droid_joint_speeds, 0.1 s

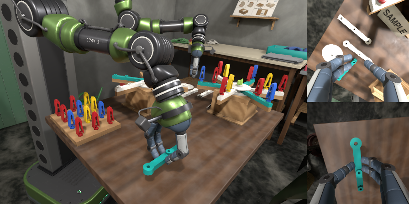R joints 3 21 68 -11 -53 -162, 647 -264 58, -6 1 -100, -95 30 6, 11, tips 0 -14 145, 12 14 146, -12 14 147. L joints 21 14 83 41 -98 91, 541 320 94, 0 0 -100, 29 -96 0, 27, tips 0 23 146, 12 -22 147, -12 -22 147. Torso joints 684. Base. Camera 770 -590 354, -40 82 -42, 89 46 5

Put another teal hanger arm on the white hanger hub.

[-0.41, -0.25, 0.52, -0.22, -0.36, 0.38, 1.00, 0.000, 0.000, 0.000, 0.000, 0.000, 0.000, 0.000, 0.000, 0.000, 0.00, 0.00, 0.00, 0.00, 0.00, 0.00, 0.78, 0.000, 0.000, 0.000, 0.000, 0.000, 0.000, 0.000, 0.000, 0.000, 0.000, 0.000, 0.000, 0.00]
